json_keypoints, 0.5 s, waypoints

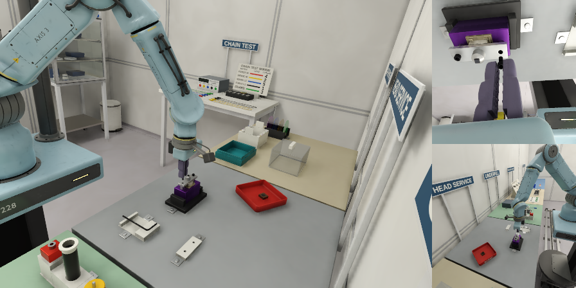R 431 294 115, 0 0 -100, 12 -99 0, 6. Camera 824 -240 498, -44 81 -39, 85 51 10
{"arm": {"points": [431.2, 294.1, 235.2, 429.6, 307.2, 115.2, 432.8, 281.4, 115.2]}}

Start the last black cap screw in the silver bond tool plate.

{"arm": {"points": [428.8, 295.6, 223.1, 428.6, 305.5, 103.1, 431.0, 285.7, 103.1]}}
